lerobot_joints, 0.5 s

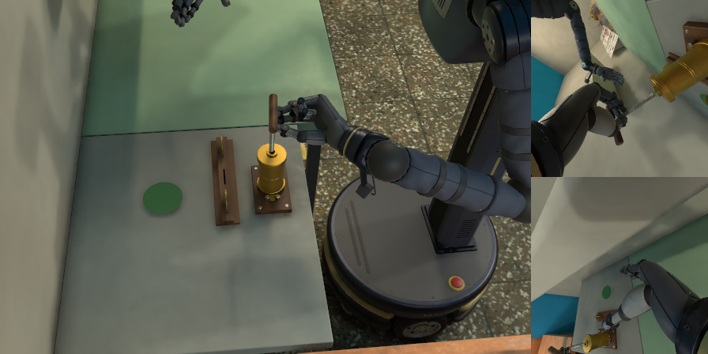R joints 38 34 -27 105 -117 58 -93, 601 -81 254, 7 96 -29, 91 -18 -38, 96, tips 15 -12 123, 21 106 124, 4 106 125, -13 107 122, -28 104 102. L joints -15 25 15 130 90 -47 -143, 474 221 209, 99 -14 -1, 14 99 5, 4, tips 16 -38 123, 23 -58 125, 7 -57 124, -10 -43 57, -21 -40 53. Torso joints 722. Camera 593 1014 1057, -8 -62 -78, -99 11 1
{"right_j1.pos": 37.6, "right_j2.pos": 33.8, "right_j3.pos": -27.1, "right_j4.pos": 105.0, "right_j5.pos": -117.4, "right_j6.pos": 58.0, "right_j7.pos": -93.2, "right_grip.pos": 100, "right_thumb_x.pos": 14.9, "right_thumb_y.pos": -12.0, "right_thumb_z.pos": 123.1, "right_index_x.pos": 21.1, "right_index_y.pos": 105.6, "right_index_z.pos": 124.2, "right_middle_x.pos": 3.9, "right_middle_y.pos": 106.3, "right_middle_z.pos": 125.3, "right_ring_x.pos": -12.5, "right_ring_y.pos": 106.7, "right_ring_z.pos": 121.6, "right_little_x.pos": -28.1, "right_little_y.pos": 104.3, "right_little_z.pos": 102.2, "left_j1.pos": -15.5, "left_j2.pos": 25.5, "left_j3.pos": 14.5, "left_j4.pos": 129.6, "left_j5.pos": 90.2, "left_j6.pos": -46.5, "left_j7.pos": -142.6, "left_grip.pos": 4, "left_thumb_x.pos": 16.2, "left_thumb_y.pos": -38.5, "left_thumb_z.pos": 122.7, "left_index_x.pos": 23.1, "left_index_y.pos": -58.1, "left_index_z.pos": 124.5, "left_middle_x.pos": 7.0, "left_middle_y.pos": -57.1, "left_middle_z.pos": 123.9, "left_ring_x.pos": -10.3, "left_ring_y.pos": -42.7, "left_ring_z.pos": 56.6, "left_little_x.pos": -21.0, "left_little_y.pos": -39.8, "left_little_z.pos": 52.6, "t1.pos": 721.8}

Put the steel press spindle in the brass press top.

{"right_j1.pos": 37.6, "right_j2.pos": 33.8, "right_j3.pos": -27.2, "right_j4.pos": 104.9, "right_j5.pos": -117.4, "right_j6.pos": 58.0, "right_j7.pos": -93.2, "right_grip.pos": 100, "right_thumb_x.pos": 14.9, "right_thumb_y.pos": -12.0, "right_thumb_z.pos": 123.1, "right_index_x.pos": 21.1, "right_index_y.pos": 105.6, "right_index_z.pos": 124.2, "right_middle_x.pos": 3.9, "right_middle_y.pos": 106.3, "right_middle_z.pos": 125.3, "right_ring_x.pos": -12.6, "right_ring_y.pos": 106.7, "right_ring_z.pos": 121.6, "right_little_x.pos": -28.2, "right_little_y.pos": 104.3, "right_little_z.pos": 102.2, "left_j1.pos": -14.3, "left_j2.pos": 27.2, "left_j3.pos": 14.7, "left_j4.pos": 126.6, "left_j5.pos": 95.5, "left_j6.pos": -49.9, "left_j7.pos": -146.4, "left_grip.pos": 0, "left_thumb_x.pos": 17.0, "left_thumb_y.pos": -50.7, "left_thumb_z.pos": 117.5, "left_index_x.pos": 22.1, "left_index_y.pos": -51.5, "left_index_z.pos": 122.2, "left_middle_x.pos": 6.1, "left_middle_y.pos": -49.3, "left_middle_z.pos": 120.0, "left_ring_x.pos": -10.7, "left_ring_y.pos": -42.1, "left_ring_z.pos": 55.9, "left_little_x.pos": -20.3, "left_little_y.pos": -39.7, "left_little_z.pos": 53.0, "t1.pos": 721.8}
